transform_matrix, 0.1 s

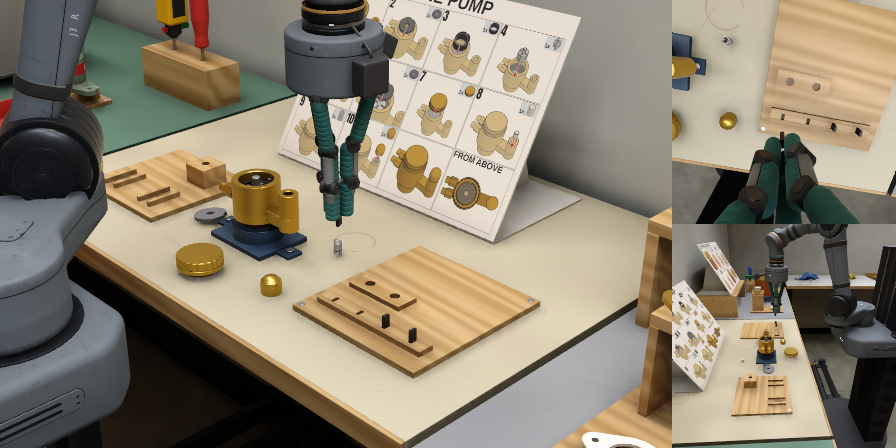R 422 -76 132, 0 -1 -100, 80 -60 1, 5. Camera -300 -847 633, 61 65 -44, 73 -69 -1
matrix: 0.601 0.799 0.002 0.422 0.799 -0.601 -0.007 -0.076 -0.005 0.006 -1.000 0.132; gripper: 0.005

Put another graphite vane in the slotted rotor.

matrix: 0.424 0.906 0.003 0.431 0.906 -0.424 0.003 -0.041 0.004 0.002 -1.000 0.135; gripper: 0.000
